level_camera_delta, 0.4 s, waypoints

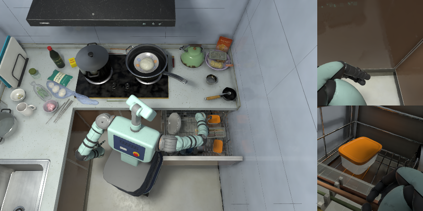R 463 1862 610, 49 86 11, -1 14 -99, 0, tips 15 30 90, 16 46 92, 6 37 56. L -537 1959 528, 23 61 76, 83 -54 18, 81, tips 13 10 103, 18 -89 104, 3 -89 105. Base. Camera 2390, 0 91 42, 100 0 0

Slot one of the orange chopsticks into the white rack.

R501506508501500499500t500501500i500498499m500500500 L500500500500500500500 B500500500
